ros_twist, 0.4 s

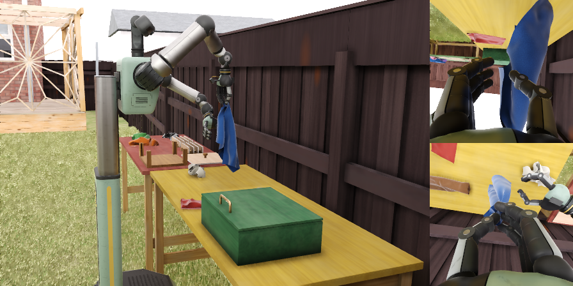R 527 1 464, 1 0 -100, -26 96 0, 0, tips 0 -11 144, 23 -2 145, 0 6 148, -23 -2 145. L 492 86 266, -10 -84 -54, 99 -11 -1, 28, tips 0 23 145, 23 -22 146, 0 -22 147, -23 -22 146. Base. Camera -247 -2083 634, 32 93 -18, 95 -32 1

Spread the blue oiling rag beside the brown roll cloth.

right_twist: {linear: {x: 0.000, y: 0.000, z: 0.000}, angular: {x: 0.00, y: 0.00, z: 0.00}}
right_gripper: {position: 0.000}
right_thumb: {thumb_x: 0.000, thumb_y: 0.000, thumb_z: 0.000}
right_index: {index_x: 0.000, index_y: 0.000, index_z: 0.000}
right_middle: {middle_x: 0.000, middle_y: 0.000, middle_z: 0.000}
right_ring: {ring_x: 0.000, ring_y: 0.000, ring_z: 0.000}
left_twist: {linear: {x: -0.004, y: -0.035, z: 0.000}, angular: {x: 0.00, y: 0.00, z: 0.00}}
left_gripper: {position: 0.028}
left_thumb: {thumb_x: 0.000, thumb_y: 0.000, thumb_z: 0.000}
left_index: {index_x: 0.000, index_y: 0.000, index_z: 0.000}
left_middle: {middle_x: 0.000, middle_y: 0.000, middle_z: 0.000}
left_ring: {ring_x: 0.000, ring_y: 0.000, ring_z: 0.000}
cmd_vel: {linear: {x: 0.000, y: 0.000}, angular: {z: 0.000}}
